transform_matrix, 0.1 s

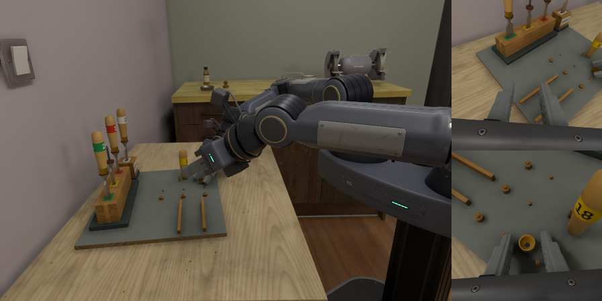R 456 -397 30, 69 17 -70, 24 -97 0, 35. L 594 -139 191, 32 -77 -55, -92 -38 0, 31. Base. Camera 833 378 436, -48 -80 -35, -85 52 -3
right matrix: 0.678 0.240 0.694 0.456 0.166 -0.971 0.174 -0.397 0.716 -0.003 -0.698 0.030; gripper: 0.035
left matrix: 0.207 -0.924 0.321 0.594 -0.507 -0.382 -0.773 -0.139 0.837 -0.003 -0.547 0.191; gripper: 0.031
base: 0.000 0.000 0.000

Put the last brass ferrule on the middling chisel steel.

right matrix: 0.678 0.241 0.695 0.456 0.167 -0.971 0.173 -0.397 0.716 -0.002 -0.698 0.030; gripper: 0.014
left matrix: 0.207 -0.924 0.321 0.594 -0.507 -0.382 -0.773 -0.140 0.837 -0.003 -0.547 0.191
